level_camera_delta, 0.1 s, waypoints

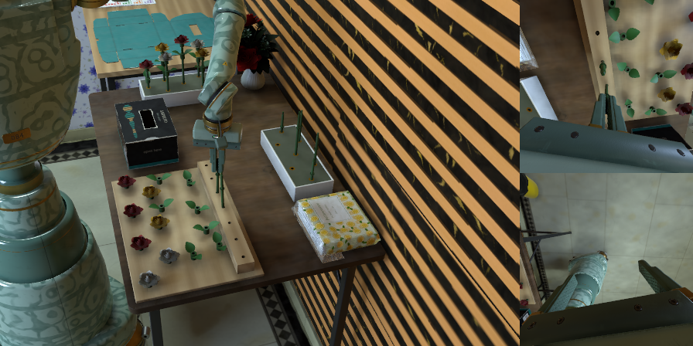R -632 757 746, 0 100 0, -83 0 -55, 110. L -69 918 1172, -1 100 1, -100 -1 8, 6. Base. Camera 1040, 2 62 78, 100 -4 0

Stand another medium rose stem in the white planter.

R500499499 L500493501500500500494 B500500500
